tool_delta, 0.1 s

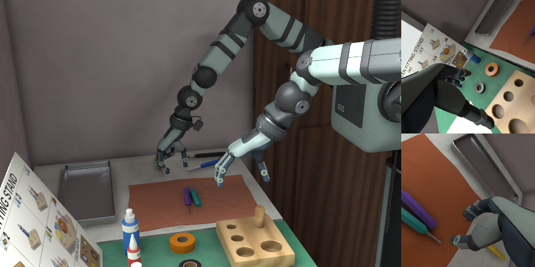R -83 569 1258, 26 97 3, -96 26 -13, 41, tips 13 13 105, 20 66 105, 6 66 106, -9 33 55. L 81 453 932, 0 100 0, 100 0 4, 81, tips 13 10 103, 18 -89 104, 3 -89 105, -11 -90 102. Base. Camera 639, -1 35 94, 100 2 0

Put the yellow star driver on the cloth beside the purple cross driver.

R434515497486498496503t500498500i500501500m500501500r500500500 L500500500500500500500 B500500500
